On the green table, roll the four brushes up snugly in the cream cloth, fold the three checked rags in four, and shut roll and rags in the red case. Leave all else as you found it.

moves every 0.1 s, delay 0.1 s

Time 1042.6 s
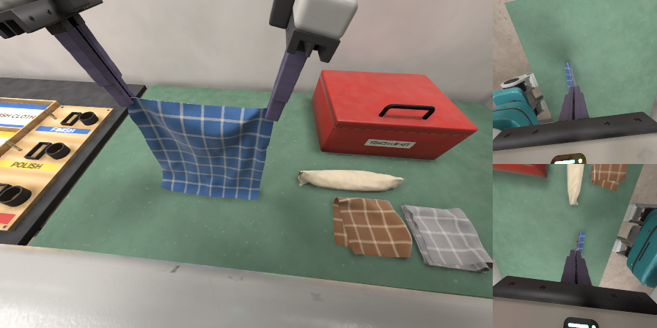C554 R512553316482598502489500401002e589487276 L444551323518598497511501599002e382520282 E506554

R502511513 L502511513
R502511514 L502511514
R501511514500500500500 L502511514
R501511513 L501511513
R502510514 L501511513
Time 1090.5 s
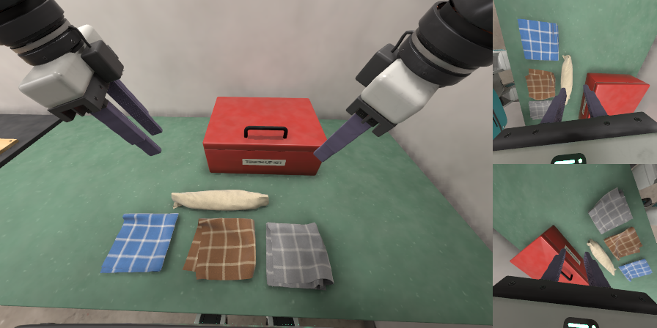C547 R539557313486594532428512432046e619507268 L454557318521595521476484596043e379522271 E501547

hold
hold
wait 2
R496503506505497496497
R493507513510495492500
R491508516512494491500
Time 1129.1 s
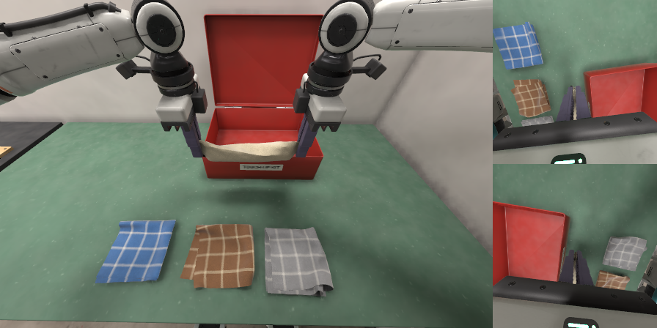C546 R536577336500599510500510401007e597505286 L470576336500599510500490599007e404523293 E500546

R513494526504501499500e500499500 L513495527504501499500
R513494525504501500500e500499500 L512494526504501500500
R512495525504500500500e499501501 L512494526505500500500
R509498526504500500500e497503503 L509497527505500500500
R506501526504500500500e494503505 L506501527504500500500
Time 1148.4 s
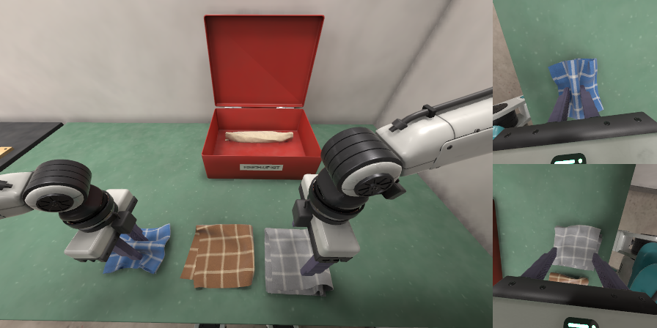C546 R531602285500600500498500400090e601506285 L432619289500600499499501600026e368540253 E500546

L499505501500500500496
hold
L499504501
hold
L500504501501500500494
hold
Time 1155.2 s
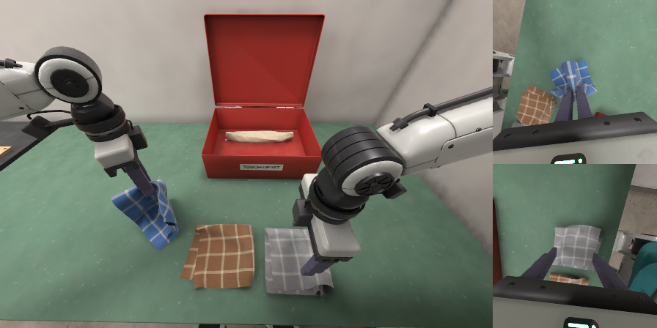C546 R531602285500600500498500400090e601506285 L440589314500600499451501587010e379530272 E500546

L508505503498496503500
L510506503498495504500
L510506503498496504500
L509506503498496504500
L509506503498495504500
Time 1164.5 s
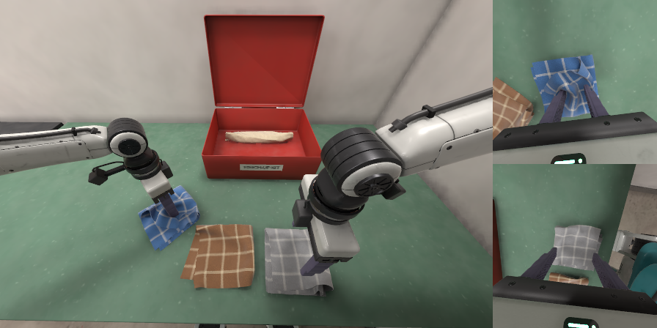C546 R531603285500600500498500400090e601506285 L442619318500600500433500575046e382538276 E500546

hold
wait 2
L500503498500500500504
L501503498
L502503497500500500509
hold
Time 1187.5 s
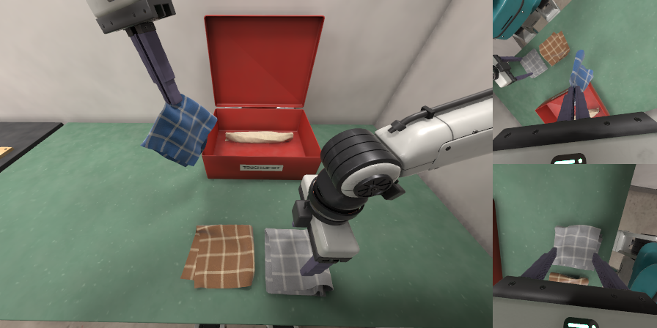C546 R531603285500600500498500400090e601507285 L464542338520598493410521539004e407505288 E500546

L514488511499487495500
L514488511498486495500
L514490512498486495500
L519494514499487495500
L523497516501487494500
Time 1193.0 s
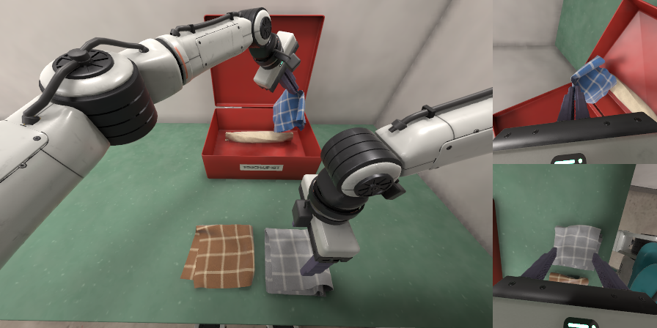C546 R531603285500600500498500400090e601506285 L540560395554567551452574454004e460524299 E500546

hold
hold
hold
hold
hold
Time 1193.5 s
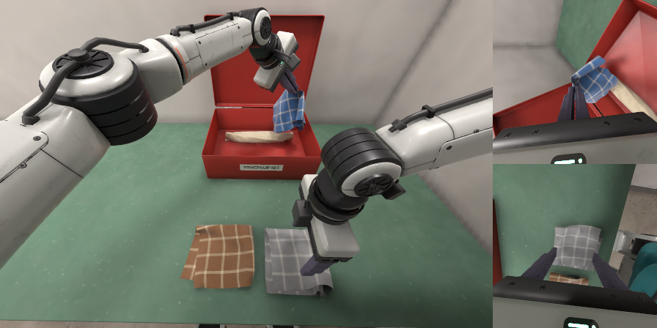C546 R531603285500600500498500400090e601506285 L540560395554567551451574454004e460524299 E500546

hold
hold
hold
hold
hold
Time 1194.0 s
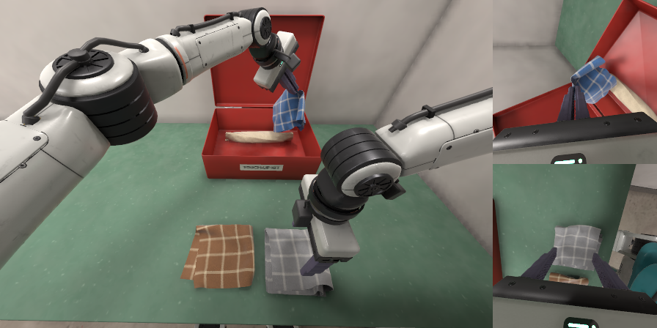C546 R531603285500600500498500400090e601506285 L540560395554567551451574454004e460524299 E500546

L499508498
L498516497499499501500
L497520497
L498520497499500501500
L498520497498500501500
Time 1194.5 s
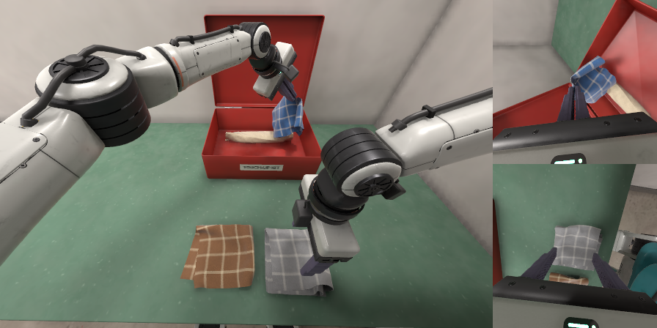C546 R531603285500600500498500400090e601506285 L539567394553568551451573453004e457525300 E500546

L497518497498500501500e497502501
L493512496499500502500e490498501
L488507495e483496503
L486504495498500501500
L485503495498500501500
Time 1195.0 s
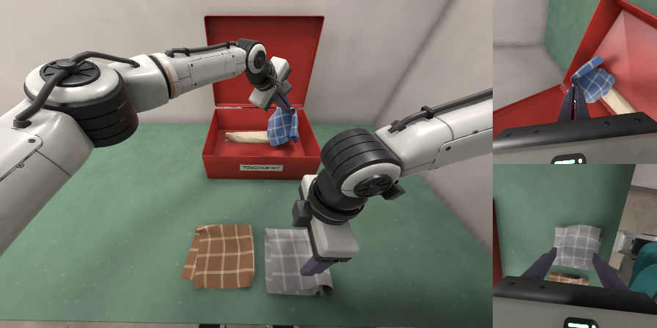C546 R531603285500600500498500400090e601507285 L535575392551570550449571451004e452526301 E500546

L486504495498500501500
L486505495499500501500
L486505495499500502500
L485504495498500502500
L485503495
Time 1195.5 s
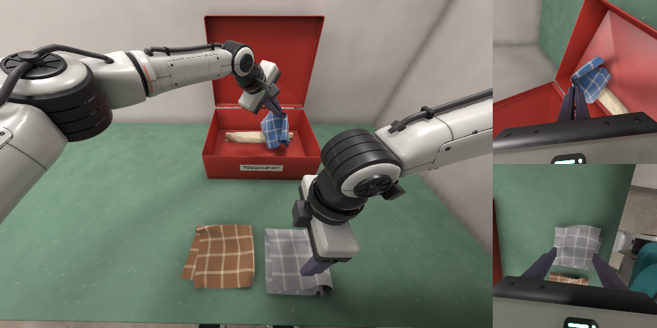C546 R531603285500600500498500400090e601507285 L527577389549573548447569450004e443525302 E500546

L486503495498500501500
L486504495498500502500
L486504494498500502500
L486504494498500502500e489494498
L486504495
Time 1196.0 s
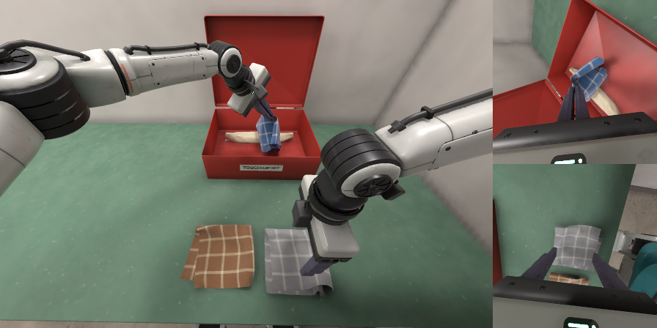C546 R531603285500600500498500400090e601507285 L519579386547576546446565447004e436523302 E500546

L486504494498500502500
L485505495498500502500
L484506493498500502500
L482508492497500503500
L481508491496500504500
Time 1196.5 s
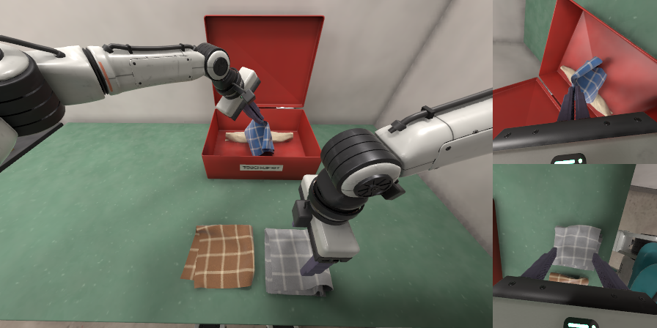C546 R531603285500600500498500400090e601507285 L511582383544579543444562445004e429522301 E500546

L481509491496500504500
L481509492497500503500
L481510491497500503500
L483511491496500504500e493498498
L485512492495500504500e497498499
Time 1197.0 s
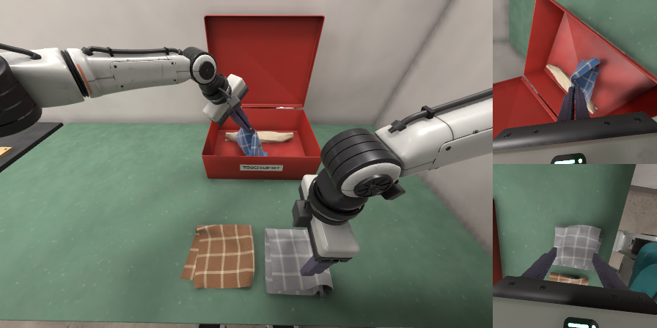C546 R531603285500600500498500400090e601507285 L500587378539584538440554442004e422521299 E500546

L486514492495500505500
L486514491496500505500
L487514491496500504500
L488512492496500504500
L492508495497500503500
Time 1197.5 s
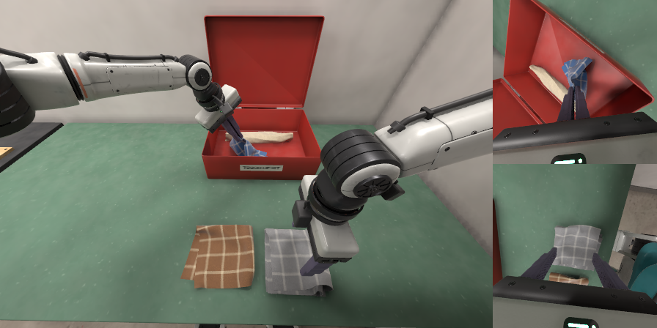C546 R531603285500600500498500400090e601507285 L493594373532590531436544438004e420522299 E500546

hold
hold
L500500500
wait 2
L497504498498500501500
L493509495497500503500
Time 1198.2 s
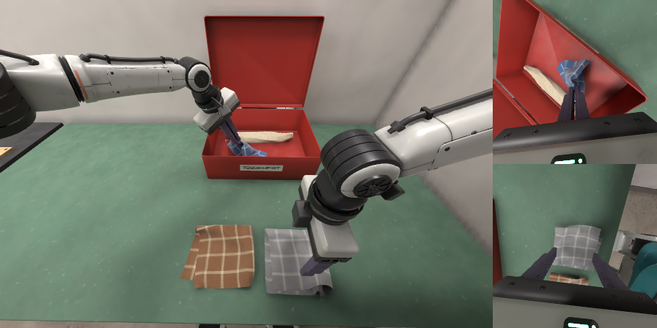C546 R531603285500600500498500400090e601507285 L491596372530591529435542437004e420522299 E500546

L492511494497500504500
L492511495496500504500
L493511495496500504500
L493511494496501504500
L492512494496500504500
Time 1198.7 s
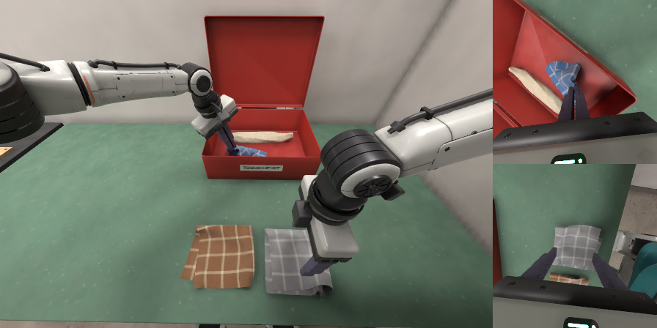C546 R531603285500600500498500400090e601507285 L487602369524595523432533434004e421524299 E500546

L491512494496500504500
L491512493497500504500
L492512494497500504500
L492512493496500504500e505501501
L492512493496500504500
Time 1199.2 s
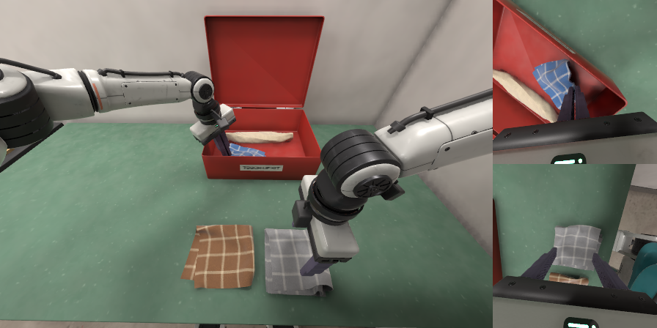C546 R531603285500600500498500400090e601507285 L483608366517597516430523433004e422526300 E500546

L493510494497500504500
L494510495497500503500
L494510495496500503500
L494510495496500504500
L494510495497500504500
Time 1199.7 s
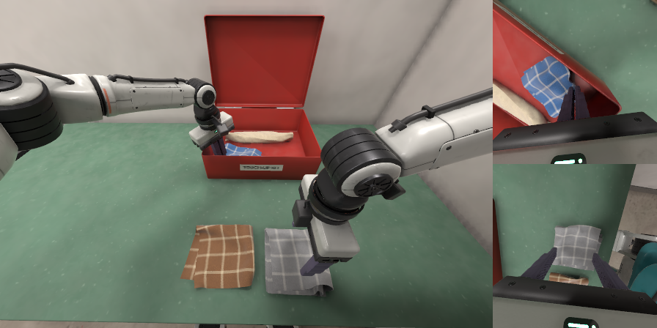C546 R531603285500600500498500400090e601506285 L479614363510599509429514431004e425527301 E500546

L494509495498500503500
L496506497
L498502499499500501500
hold
hold
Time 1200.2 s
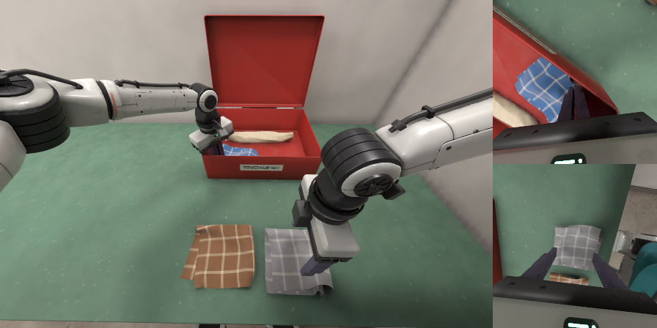C546 R531603285500600500498500400090e601506285 L477617361506600506428509431004e426529301 E500546

L500501499500500500518
hold
hold
hold
hold
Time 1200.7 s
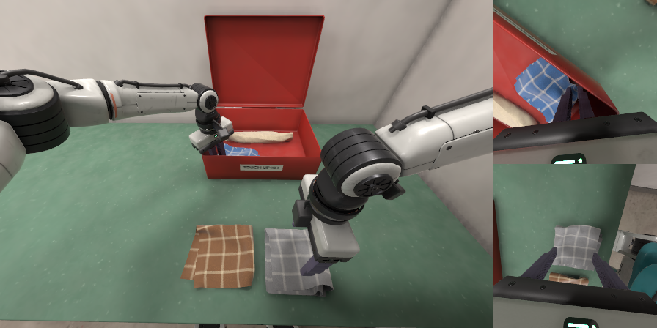C546 R531603285500600500498500400090e601506285 L477617361506600506428509431022e426529301 E500546

hold
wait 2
L500492501
L500485501
L500482501499500501500
L500482500499500501503
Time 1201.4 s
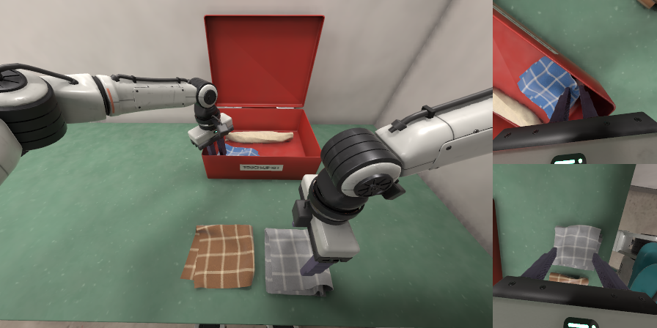C546 R531603285500600500498500400090e601506285 L477613361506600506428508431022e426528301 E500546

L501482500e503489500
L502483501499500500511e505489499
L509483507500500500500
L517483512501499500519
L521483515501500499500
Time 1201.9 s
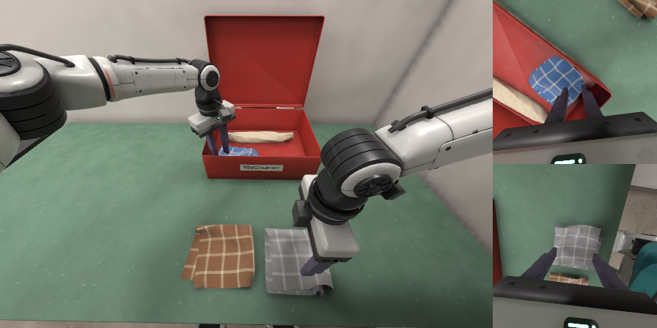C546 R531603285500600500498500400090e601507285 L480603363505600505428508431041e429523301 E500546

L521483515501500499509
L521484515501500499500
L521485516502500499513
L521490515502503498500
L522495514502505498514
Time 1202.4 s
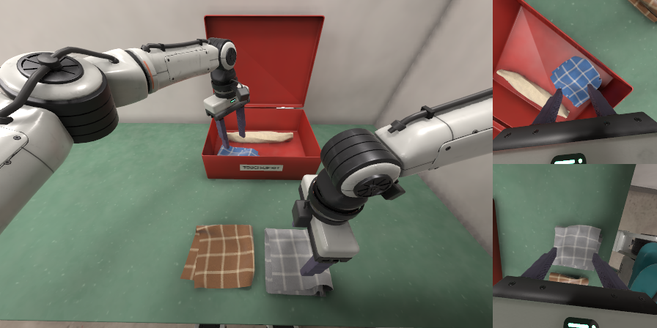C546 R531603285500600500498500400090e601506285 L491594371508599507428510431063e446525302 E500546

L519499511502505499500
L512499506e540514490
L503499502501501500500e518506494
L499500501e505502499
hold
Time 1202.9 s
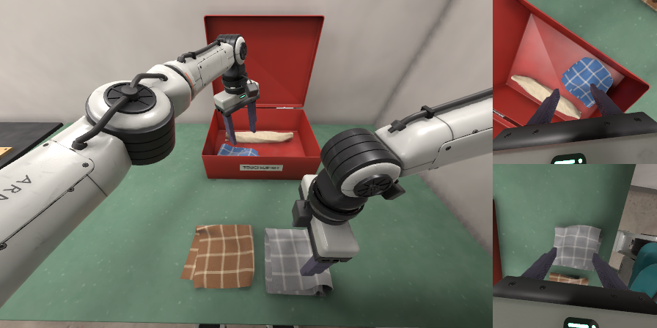C546 R531603285500600500498500400090e601507285 L498593375510599508424513436077e465532299 E500546

hold
hold
L505504503502502498494e477494506
L510508503504503495500e461491511
L512509502505504493475e464493508
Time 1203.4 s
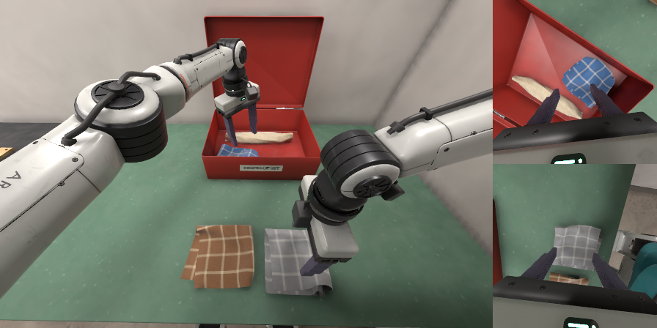C546 R531603285500600500498500400090e601507285 L499596375512599510423516438077e462532300 E500546

L515512501505505492500e473497505
L517512503505506491471e478502503
L517514503506506491500e480507503
L517514503506506491481e482509501
L518513502506506491500
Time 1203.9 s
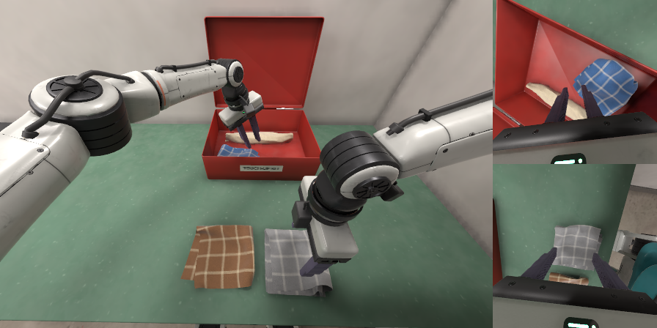C546 R531603285500600500498500400090e601506285 L508602377528594518421533448023e448530302 E500546

L516512502506505491500
L509514501
L502516501
L501515500
L500516500
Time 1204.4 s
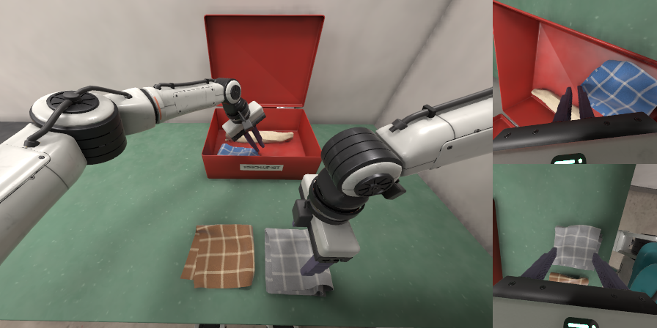C546 R531602285500600500498500400090e601506285 L513609377538590522422544455014e443536303 E500546

L500516500
L500515500
L500508500
hold
hold
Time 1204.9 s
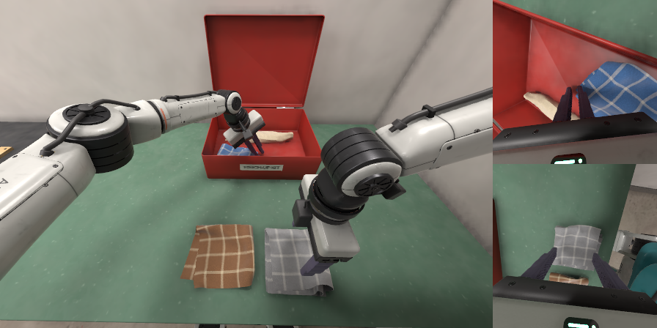C546 R531602285500600500498500400090e601506285 L513616377538590522422544455014e444540303 E500546

hold
L499501500
L499502500
L500503500
L501503500
L500503502
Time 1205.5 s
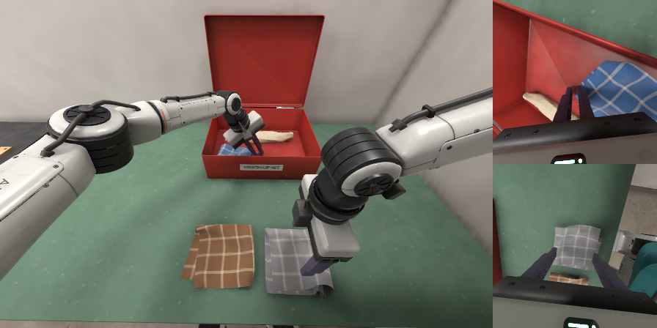C546 R531602285500600500498500400090e601506285 L513616377538590522422544455014e444541303 E500546

L499504504
L498504505
L498504505
L498504506
L498504506
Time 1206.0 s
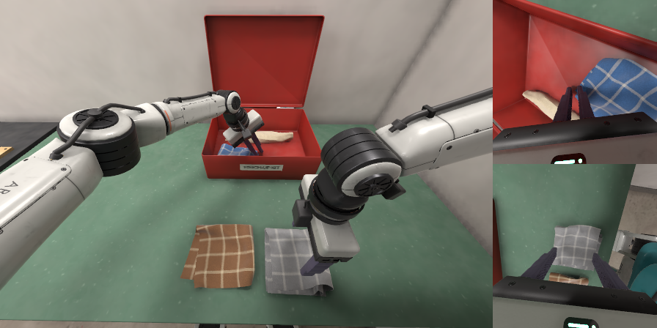C546 R531603285500600500498500400090e601506285 L512616380538590522422544455014e446542303 E500546

L498504506
L498504506
L498504505
L497504503
L495504502
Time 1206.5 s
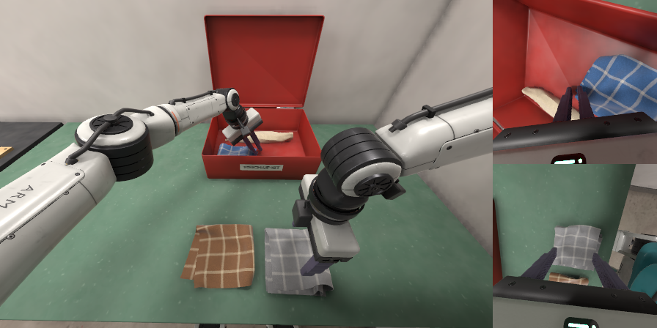C546 R531602285500600500498500400090e601506285 L512616383538590522422544455014e451544302 E500546

L494504502500500500500
L494504502
L494503502
L494504502
L494504502
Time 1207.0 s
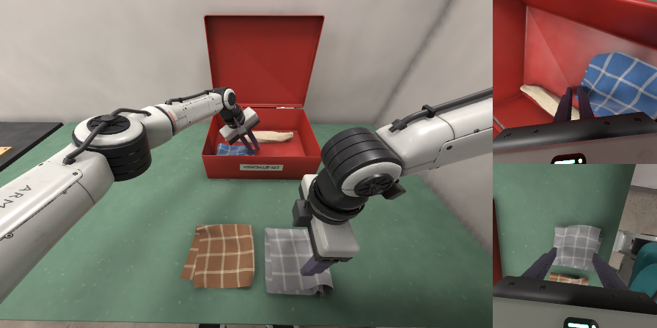C546 R531602285500600500498500400090e601506285 L509616384539590522422545456014e450544302 E500546

L494504502
L494504502
hold
L498504500
hold
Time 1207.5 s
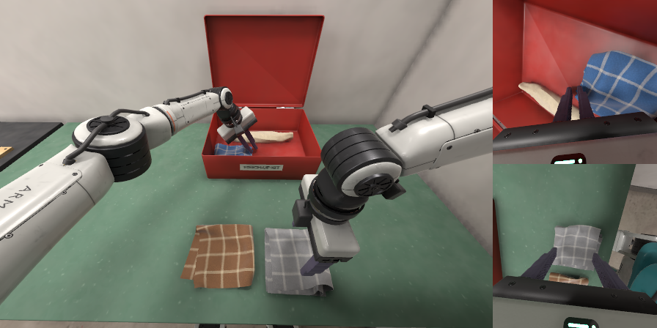C546 R531602285500600500498500400090e601506285 L507616385539589522422545456014e450545302 E500546

hold
R502501501500494500497 L499499499
R504501502501487500495 L499493499
R505501502501484501500 L500488500
R505501501501484501500 L500485500
R505501501501485500500 L500486500499501500500
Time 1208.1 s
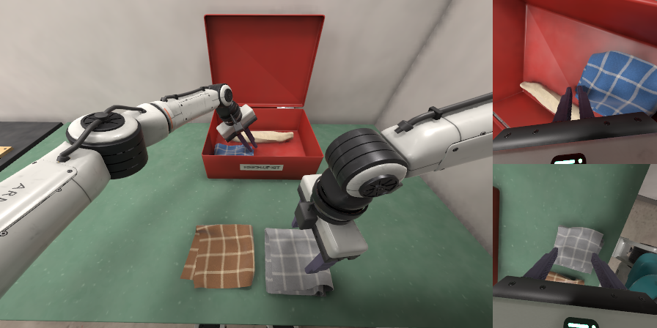C546 R533603286499600501514501401085e603508284 L507614384538590522422544456014e449543302 E500546

R504501502501485500496 L499487499499501501521
R504501502501484501500e506501496 L496484495498500503500
R505501501501485501497 L490481491498498504540
R505500501501485500500 L488480488497498505539
R504501502501485500500 L487481488497498505539
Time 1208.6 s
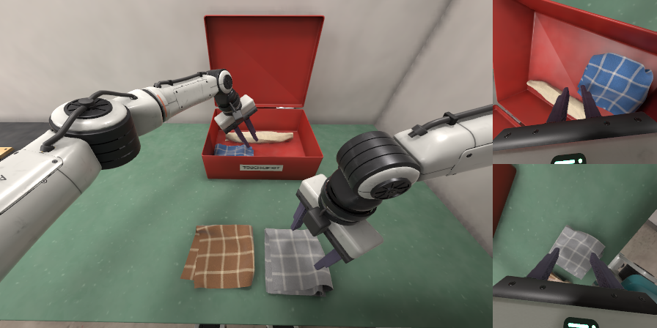C546 R535604286497600502542503409078e607510282 L505605382535592520421540454040e445537303 E500546

R505501502501485501500 L489481488497498505500
R505501501500485500496 L488481488496499505522
R505501501500484500500 L488480488496499505500
R504501502501484501500 L489481489497499504500e495482498
R505501502501485501500 L494489493498499503500
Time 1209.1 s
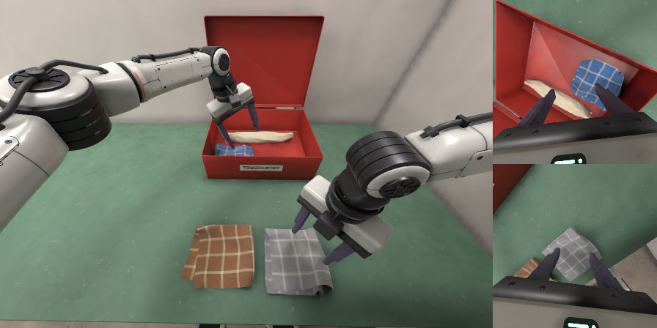C546 R538604287496600502567504426074e611512279 L498594376525595516419530449100e440528302 E500546

R505501501501485500495e505500495 L498496497
R504501501501485500500
R504501501501485501500
R505501501501485501500
R505501502501485500496
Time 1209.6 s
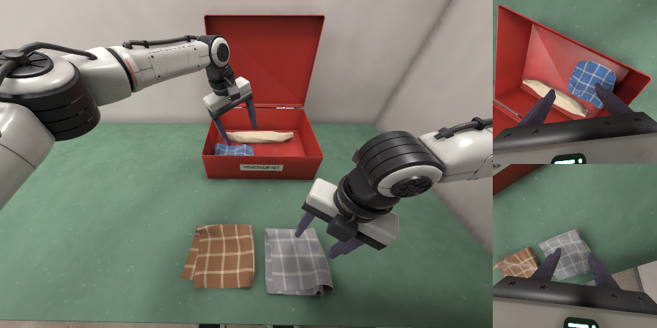C546 R540604288494600502586506449069e615514276 L496591374523596514419527448100e439524302 E500546

R504501502500485500500
R504501502500485501497
R505501501501484501500
R505501501501484501500e505501494
R504500501501485500500
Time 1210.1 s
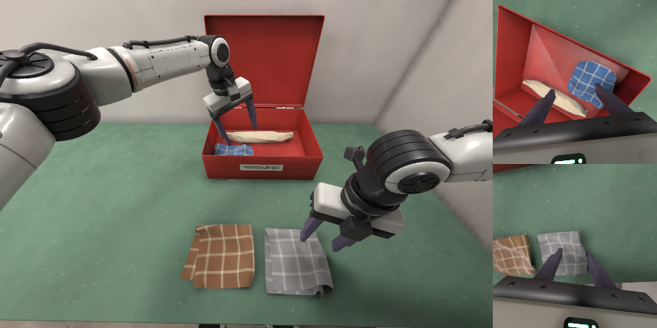C546 R543605289492600501597508476062e619517273 L496591374523596514419527448100e439524302 E500546

R504500502501486500500
R503501501500491500500
R501501500500497500497
R500500500500500500497
R500500500500501500497
